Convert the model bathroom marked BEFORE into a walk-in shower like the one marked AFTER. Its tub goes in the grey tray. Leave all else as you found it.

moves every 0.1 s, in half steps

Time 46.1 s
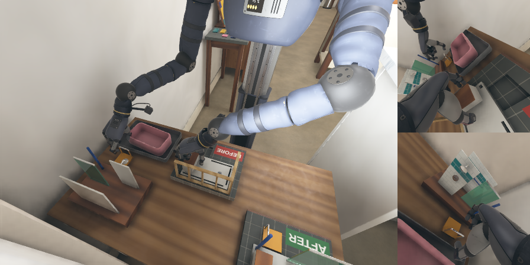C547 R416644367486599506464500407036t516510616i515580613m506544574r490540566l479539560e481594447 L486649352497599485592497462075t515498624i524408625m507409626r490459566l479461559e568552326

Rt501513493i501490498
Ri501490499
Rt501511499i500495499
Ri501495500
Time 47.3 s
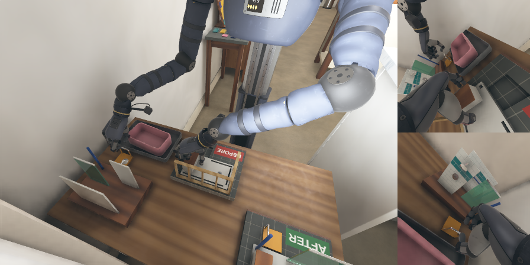C547 R414645368486599506464500407012t517527606i518564607m506544574r490540566l478539559e480594447 L486649352497599485592497462075t515498624i524408625m507409626r490459566l479461559e568552326

R488512505i500498499m500499500
R493514504i500502501m500500501
R495514503
R498514501
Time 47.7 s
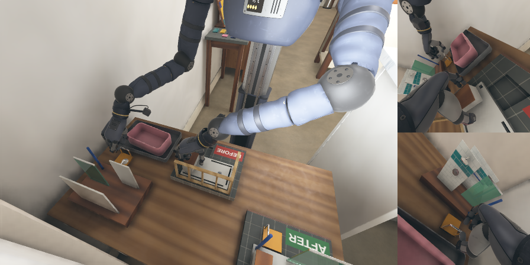C547 R412648369485599505465500406010t517529606i518564608m506543574r490541566l478539559e479594448 L486649352497599485592497462075t515498624i524408625m507409626r490459566l479461559e568552326

R500512500
R500512500
R500512500
R500512500
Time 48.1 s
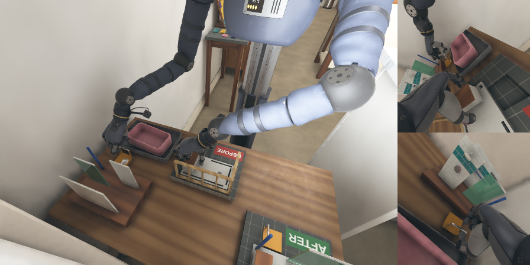C547 R412651369485599505465500406010t517529606i518565608m506544575r490541566l478539559e479594447 L486649352497599485592497462075t515498624i524408625m507409626r490459566l479461559e568552326

R502510501
R502506501
hold
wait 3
Rt500505500i500495500
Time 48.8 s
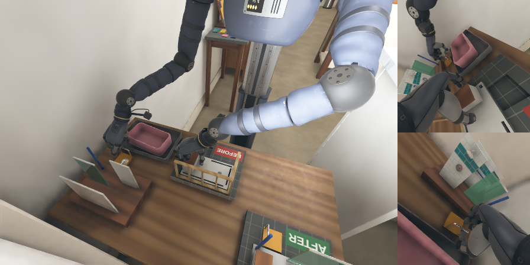C547 R412652369485599505465500406010t517529606i518565608m506544575r490541566l478539559e479594447 L486649352497599485592497462075t515498624i524408625m507409626r490459566l479461559e568552326

R500500500
Ri500494500
Ri501494500
R500500500i501494500
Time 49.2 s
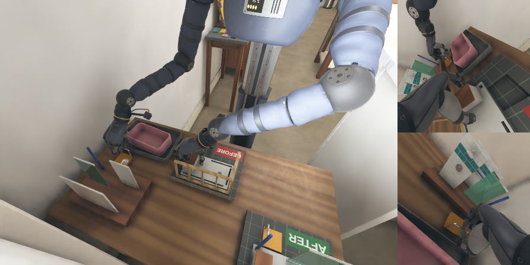C547 R412652369485599505465500406002t517534606i518559608m506544575r490541566l478539559e479594447 L486649352497599485592497462075t515498624i524408625m507409626r490459566l479461559e568552326

Rt501501500i501494499
Rt501502500i501494499
Rt500503500
Rt500504500
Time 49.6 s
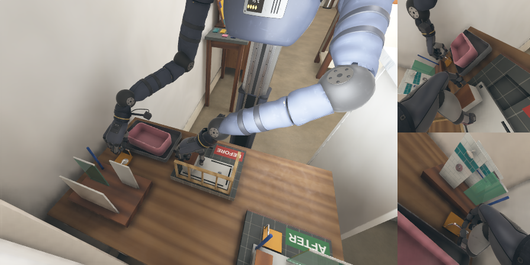C547 R412652369485599505465500406000t518536607i519552608m506544575r490541566l478539559e479594447 L486649352497599485592497462075t515498624i524408625m507409626r490459566l479461559e568552326

Rt500499500i500499500
Rt500502498i500497498m500500498r500500499
Ri500496497m500500497r500500497l501500498
Rt501504498i501495498m500500497
Rt501505498i501495497m500500497r500500497l501500497
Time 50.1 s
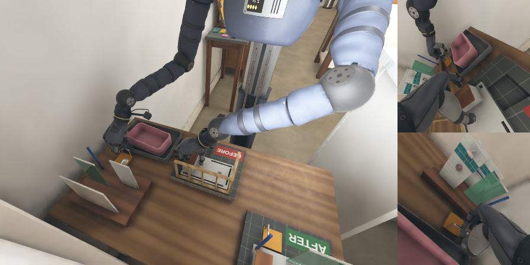C547 R412652369485599505465500406000t518536606i519551608m506544572r490540564l479539558e479594447 L486649352497599485592497462075t515498624i524408625m507409626r490459566l479461559e568552326

Rm500500497r500500497
Rt500507497i501494496m500500497l500500498
Rm500500497r500500497l500500498
Rt501508496i502493495m500500497l500500498
hold
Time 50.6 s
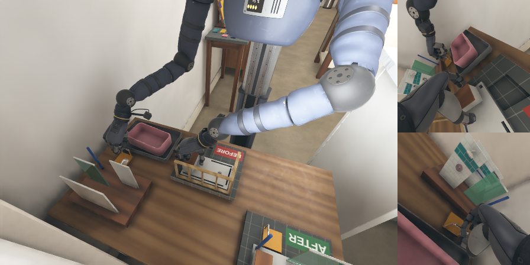C547 R412652369485599505465500406000t518536606i519551608m507544568r490540560l479540555e479594447 L486649352497599485592497462075t515498624i524408625m507409626r490459566l479461559e568552326

Rt501509496i502492495m500500497r500501498l500501498
hold
hold
Rt501509495i502491494m500501498r499501498l500501498
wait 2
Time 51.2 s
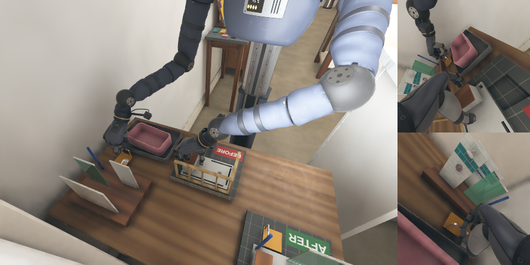C547 R412652369485599505465500406000t518536606i519551608m507545564r490542557l478541552e479594447 L486649352497599485592497462075t515498624i524408625m507409626r490459566l479461559e568552326

R500496500r500501499l500501499
R500490500
R500484500
R500482500e494498509
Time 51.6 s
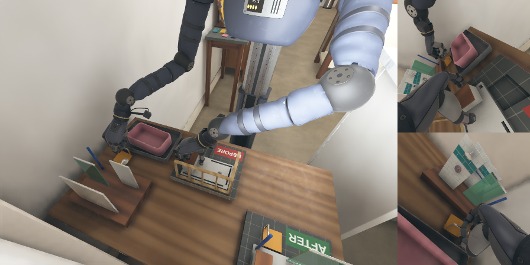C547 R412651369485599505465500406000t518537606i519551608m507545563r490543556l478542551e479594447 L486649352497599485592497462075t515498624i524408625m507409626r490459566l479461559e568552326

R500480500
R500480500
R500486500
hold
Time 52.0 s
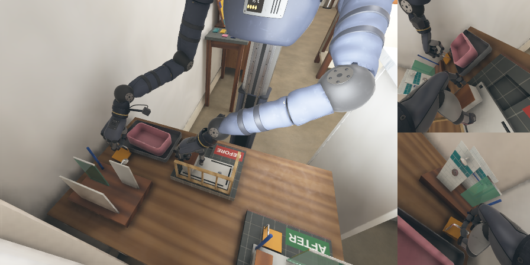C547 R412647369485599505465500406000t518537606i519551608m507545563r490543556l478542551e479594448 L486649352497599485592497462075t515498624i524408625m507409626r490459566l479461559e568552326

hold
hold
hold
R500480500 L500476500
R501460502500496500500 L500450500
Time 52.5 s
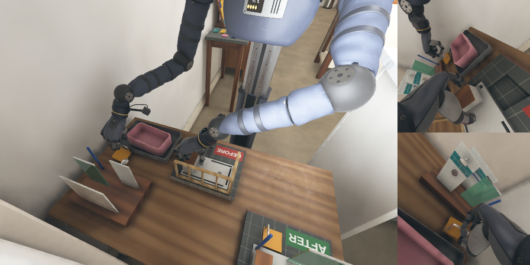C547 R412647369485599505465500406000t518537606i519551608m507545563r490543556l478542551e478594448 L486649352497599485592497462075t515498624i524408625m507409626r490459566l479461559e568551326

R507450506500486500500 L503428495502496501500
R516448509501476498500 L511420490502494501500
R528450512499468498500 L525414478504488501500
R540454515498466499500 L538412465504482499500e558448462
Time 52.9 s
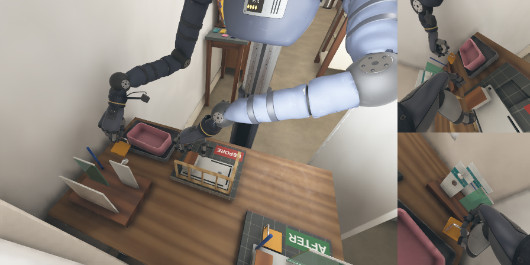C547 R414636370485599504477500403000t518537606i519551608m507545563r490543556l478542551e475592454 L487633351497599486594498465075t515498624i524408625m507409626r490459566l479461559e575542319

R550458515498464499500 L550418451506478500500e570446463
R560460516501464498500 L557426443506476500500
R568466516501464498500 L564436439506474500500
R576470516501464498500 L565440437506474500500
